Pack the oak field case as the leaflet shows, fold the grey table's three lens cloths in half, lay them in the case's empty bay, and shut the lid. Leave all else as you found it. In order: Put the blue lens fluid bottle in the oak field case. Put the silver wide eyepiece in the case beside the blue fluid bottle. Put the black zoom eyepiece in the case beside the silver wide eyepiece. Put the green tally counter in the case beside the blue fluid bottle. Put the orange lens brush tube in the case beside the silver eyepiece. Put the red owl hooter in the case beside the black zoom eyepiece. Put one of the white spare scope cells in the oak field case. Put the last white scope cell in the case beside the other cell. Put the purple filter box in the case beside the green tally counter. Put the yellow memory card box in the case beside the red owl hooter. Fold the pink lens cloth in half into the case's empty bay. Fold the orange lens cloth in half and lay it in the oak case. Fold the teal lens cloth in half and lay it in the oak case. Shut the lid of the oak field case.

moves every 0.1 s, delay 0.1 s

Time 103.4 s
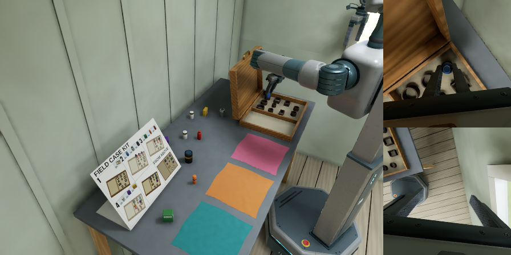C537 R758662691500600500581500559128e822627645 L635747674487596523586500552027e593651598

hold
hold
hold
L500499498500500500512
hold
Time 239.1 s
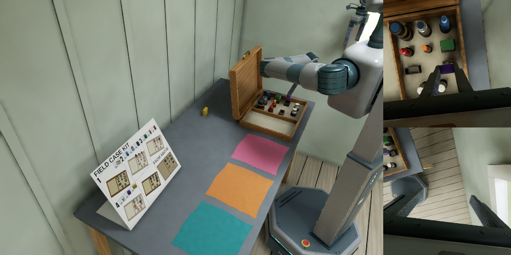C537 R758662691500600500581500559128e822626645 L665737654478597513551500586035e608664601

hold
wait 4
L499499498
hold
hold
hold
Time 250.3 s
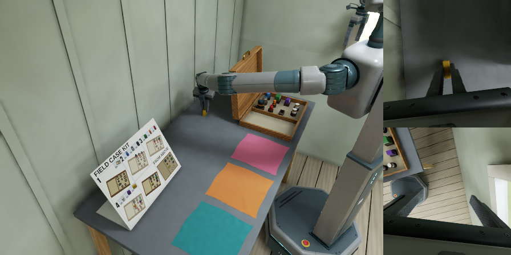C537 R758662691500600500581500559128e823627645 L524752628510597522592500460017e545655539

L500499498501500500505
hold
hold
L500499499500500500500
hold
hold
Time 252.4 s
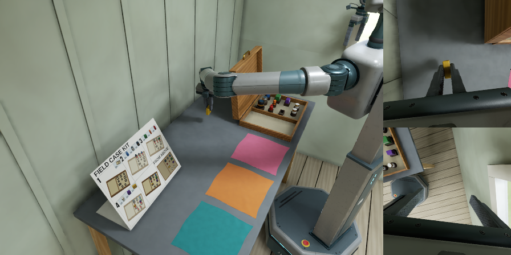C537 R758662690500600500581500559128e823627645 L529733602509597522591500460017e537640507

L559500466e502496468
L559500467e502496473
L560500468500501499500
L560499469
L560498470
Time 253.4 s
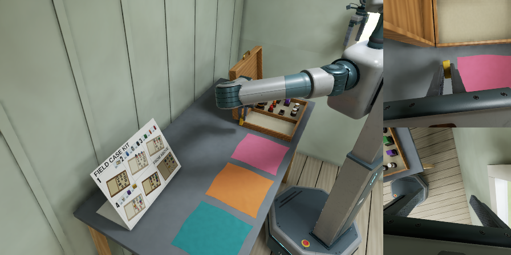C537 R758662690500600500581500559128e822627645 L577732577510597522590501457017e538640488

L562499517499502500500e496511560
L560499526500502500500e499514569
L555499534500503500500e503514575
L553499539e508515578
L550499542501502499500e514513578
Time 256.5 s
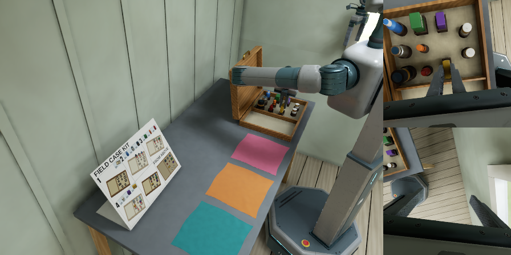C537 R758662691500600500581500559128e823627645 L647743625512597521586500449017e565661572

L500511499
L500511499
L500511498
L500509498
L500506499
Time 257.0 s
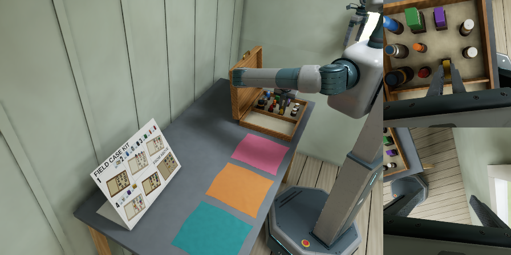C537 R758662691500600500581500559128e823627645 L648748625512597521586500449017e566664572

L500503499
hold
hold
hold
L500499499500500500513
hold
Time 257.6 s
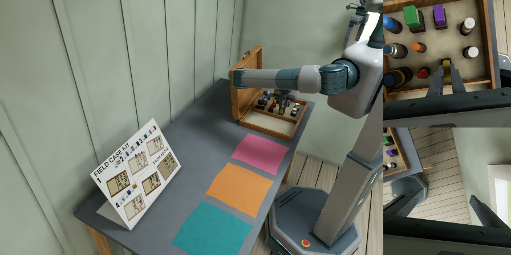C537 R758662691500600500581500559128e823627645 L648750625512597521586500449017e567665572

hold
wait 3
L499496498
L499491498
L499483498
L499475497
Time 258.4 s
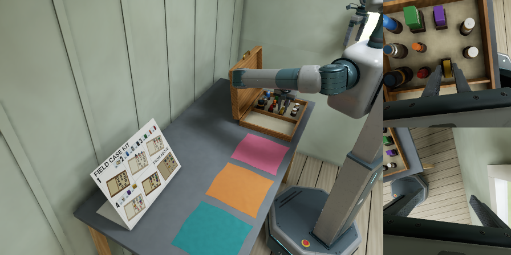C537 R758662691500600500581500559128e823627645 L647749625512597521586500449030e566664572

L498465496500499500500
L495460494500496500503
L491463493499491500500
L486471490497485499500
L483482489496481499500e491489493
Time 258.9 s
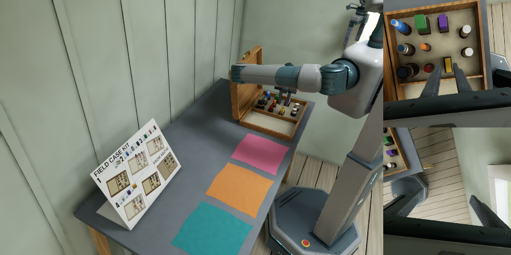C537 R758662691500600500581500559128e823627645 L646736624511597522588500453033e564657571

L481490489496479499500
L481495489496478499500
L481496489496478499504
L481497489496478499500
L481497488496478499500
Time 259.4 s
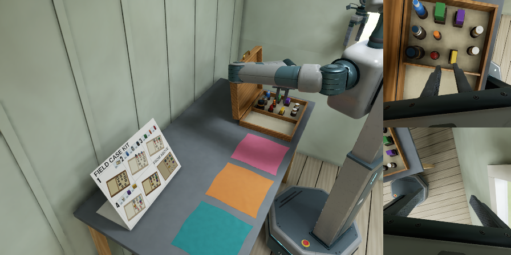C537 R758662691500600500581500559128e823627645 L639731620507598519598497480036e560655567

L481497488497478499500
L481497488497478499503
L481497488496479499500
L481497488496479499500
L481497489496479499500
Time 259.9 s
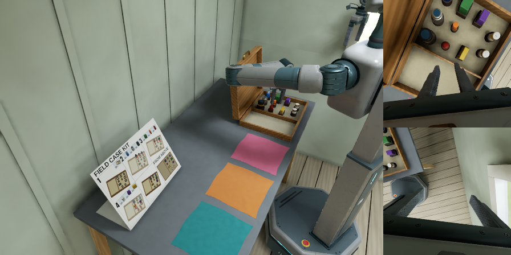C537 R758662691500600500581500559128e823627645 L631730616503599515599495512040e556656562

L481497489496478500503
L481497488496478500500e493496490
L481497488496478499500
L482496488497479499500
L482497488497479499503
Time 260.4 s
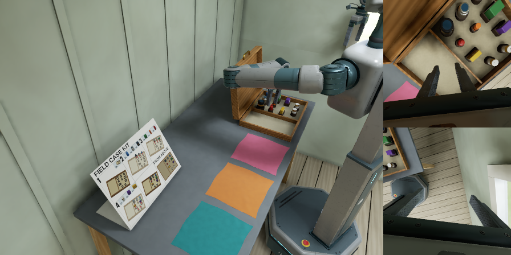C537 R758662691500600500581500559128e823627645 L624729612500599511592496539043e553655557

L482497488497479499500
L482497489496478499500
L482497489496479499500
L484497490496481499503
L485497490497483500500
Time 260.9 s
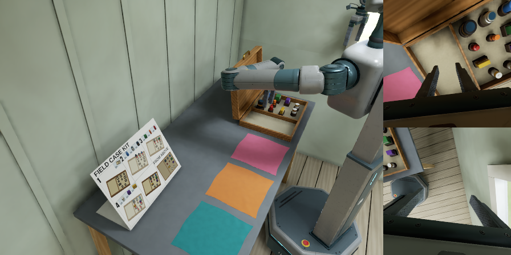C537 R758662691500600500581500559128e823627645 L616728607500600505573497568046e550655551

L488497491498485500500
L490498492498487500500
L491498494498490499500
L493499495499492499500
L495499496499494500500
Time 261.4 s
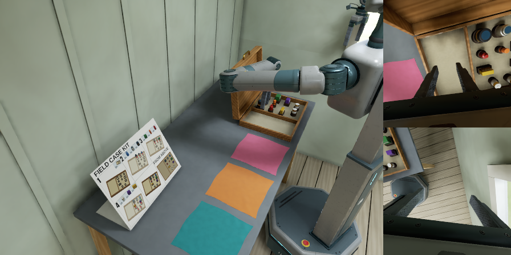C537 R758662691500600500581500559128e823627645 L611727604499600501557499582049e548655547

L497499497
hold
hold
hold
B498502500
B492509500
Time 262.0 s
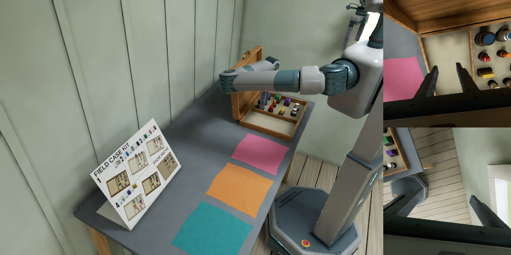C537 R758662691500600500581500559128e823627645 L609727604499600500553500585049e548655546

B483520500
B473530500
B466538500
B461544501
B458548501
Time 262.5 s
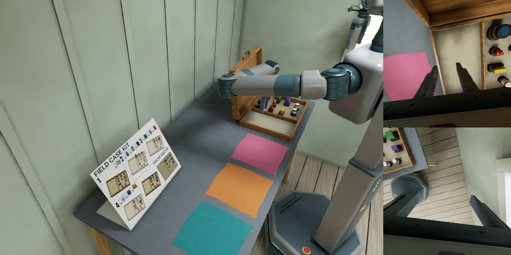C537 R755662676500600500581500559128e819627630 L606727589499600500553501585049e544655530

B458548501
B460546500
B464541500
B470534500
B478525501
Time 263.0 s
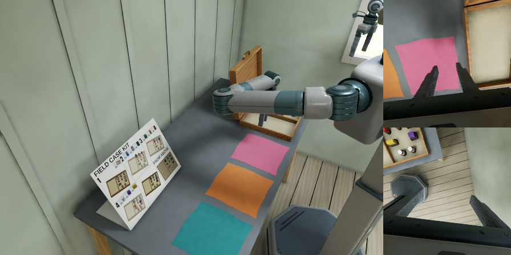C537 R747662644500600500581500559128e812627599 L599727557499600500553500585049e537655500

B487515500
hold
hold
hold
hold
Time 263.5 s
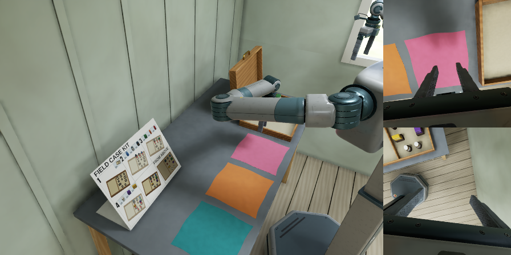C537 R745662635500600500581500559128e810626590 L596727548500600500553500585049e535656490

hold
hold
hold
hold
hold
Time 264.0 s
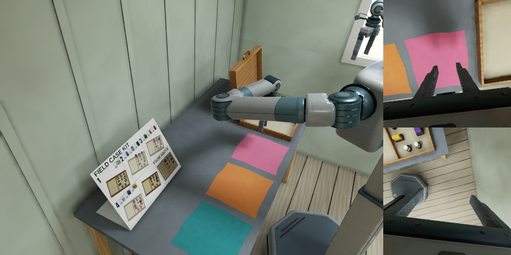C537 R745662635500600500581500559128e810627590 L596727548499600500553500585049e535655490

hold
hold
hold
hold
R496500497 L499500499
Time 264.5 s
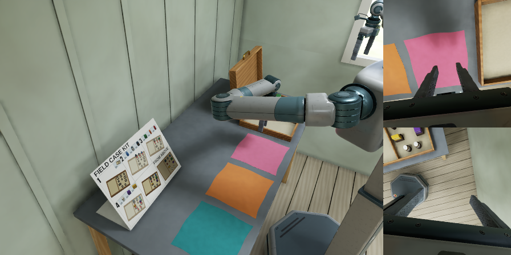C537 R745662635500600500581500559128e810627590 L597727548499600500553500585049e535655490

R492502496500499500497 L497501499
R485505493 L494502499
R478508490500498500496 L491503499
R469511486 L488504499
R462514484500497500495 L485505499
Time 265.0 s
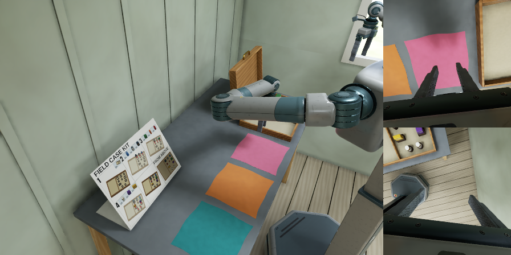C537 R741664634500600500580500560121e809625591 L595728549499600500553500585049e535656489

R455517481500497500500 L482507499
R450520479500497500496 L479508500
R446521477500496501500 L476510500
R445522477500496501495 L473511500
R444522476500496501500 L473514499
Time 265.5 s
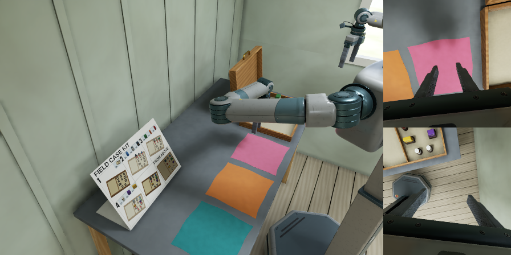C537 R723672627501600500578499563112e801616598 L588731549499600500553500585049e533656484

R445522475500496501495 L474517499
R445522474500496501500 L478520499
R446522472500496502496 L482521500
R447523471500496502500 L488522499
R448523469500496501495 L492522499500501500500
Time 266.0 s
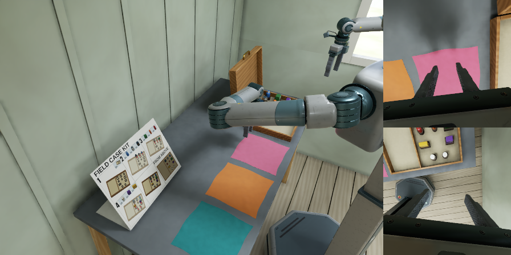C537 R701681618501600500574499567098e784607609 L578738549500600500553500585049e532658479

R449523468500496501500e441487524 L496520499
R450523466500496501495e438489522 L498518499
R452524464500496501500e437491519 L499516499
R454524462500496501496e435495517 L500514499
R455524460500496501500e433499515 L500511499
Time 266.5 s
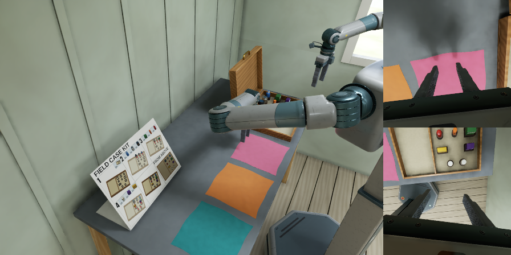C537 R680691605501600500570499571088e760602618 L576747549500600499554501584049e533663478

R456524460500496501495e431501512 L500508499
R457524458500496501500 L501506499
R459524457500496501496 L501504499
R461524455500496501500
R463524454499496501496e431512499
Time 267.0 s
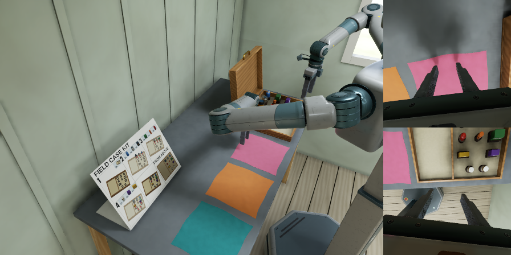C537 R662702589501600501566499575075e731602623 L575751549500600500554500584049e533665478

R464524452499496501500
R466524451499496501496
R468524450500497501500
R468524450500497501496e433520485
R469524450500497501500e434521481
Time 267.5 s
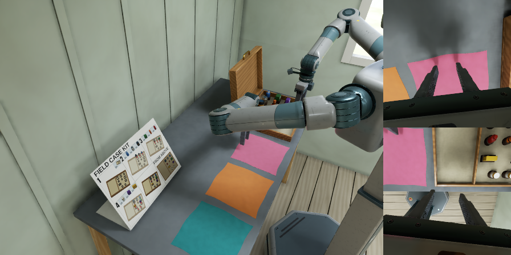C537 R646712570501600500562499579067e702607621 L575751549500600500554500584049e533665478

R469524450500496501496e437522478
R469524450500496501500e439525475 Le499498501
R470524450499496501496e443526473
R469524450499496501500
R470525450499497501497
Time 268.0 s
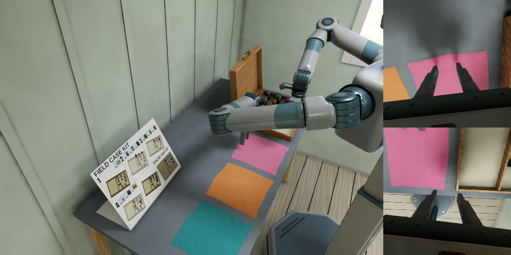C537 R633722550501600501558499582055e675616612 L575751549500600500554500584049e533664478

R472528453500497501500
R474531457500497501500
R479534463 L501499500
R483536470500498501500
R488535477
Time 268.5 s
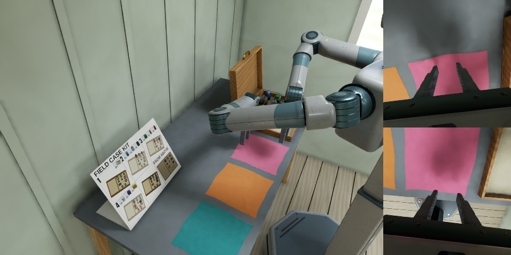C537 R621735531500600500554499584052e655629598 L575751549500600500554500584049e533664478

R492532484e486526484
R495527489
R497523493
R499516495
R500511496
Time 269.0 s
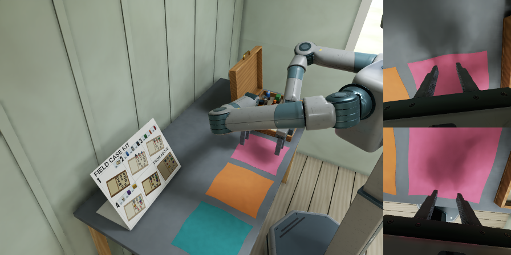C537 R617748524500600500553500585052e648640591 L575751549500600500554500584049e533664478

R500506498
hold
hold
hold
hold
hold
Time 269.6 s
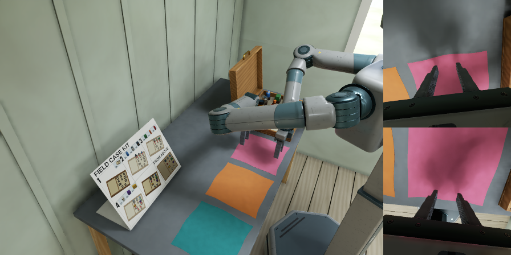C537 R616751523500600500553500585052e648643590 L575751549500600500554500584049e533664478

R502498500 L502499500
R503498499 L503499501
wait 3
R501499500
hold
hold
R501501500 L501501499
R502503500 L501503499
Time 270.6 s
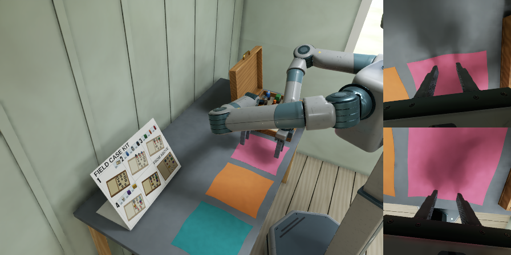C537 R617751523500600500553500585052e648642590 L576751549500600500554500584049e533664479

R502507500 L501507499
R502510500 L501509500
R501512500 L501511500
R501513501 L501511500500499500500
R501512501500500500500 L501511500
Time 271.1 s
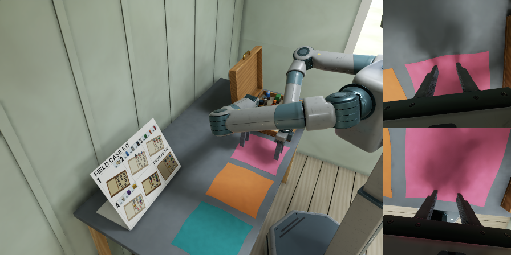C537 R617754523500600500553500585052e648645590 L576755549500600500554500584049e534666479

R502511501 L501510500
R501509500 L501508500
R501507500 L501506500501500500500
R501505500 L501504500
R501503500 L501503499
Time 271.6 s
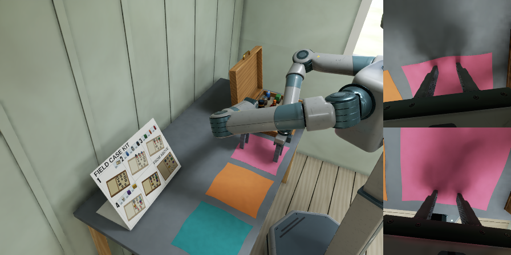C537 R617759524500600500553500585052e648648589 L576758549500600500553500585049e535668479

hold
hold
R501500500500500500497
hold
hold
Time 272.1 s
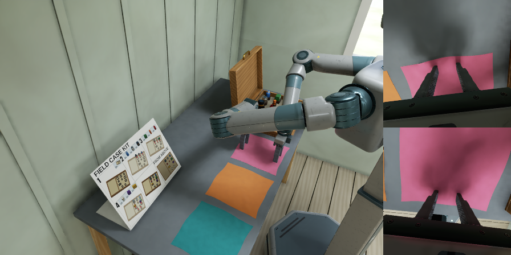C537 R617759524500600500553500585049e648649589 L576759549500600501553499585049e535669478

hold
hold
L501500500
R501501500500500500495 L501500500500500500495
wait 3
R502501500500500500495 L502500500500500500495
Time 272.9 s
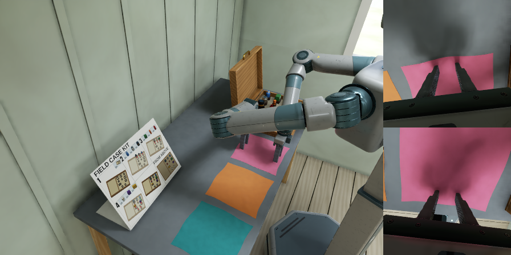C537 R617759524500600500553500585044e648649589 L575759549500600500553500585044e535669478

hold
R502501500500500500495 L502500500500500500495
hold
R501501500500500500495 L502500500500500500495
hold
